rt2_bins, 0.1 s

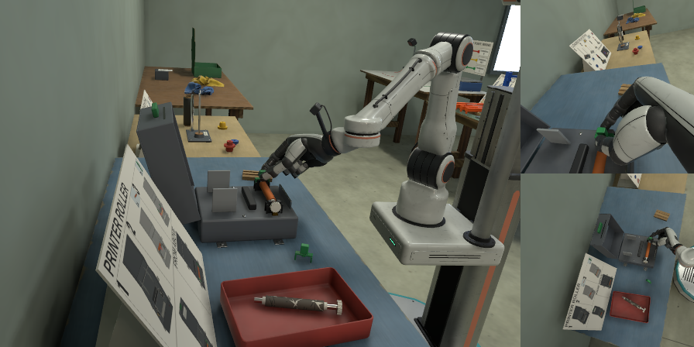R 607 130 110, 74 6 -67, 3 -100 -6, 2, tips 23 48 176, 23 80 178, 9 64 89, -14 61 80, -31 59 72. Camera 756 1184 527, -12 -92 -37, -99 10 7

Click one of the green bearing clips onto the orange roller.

0 128 128 128 128 128 128 223 127 122 128 127 135 128 128 128 130 128 126 130 128 127 130
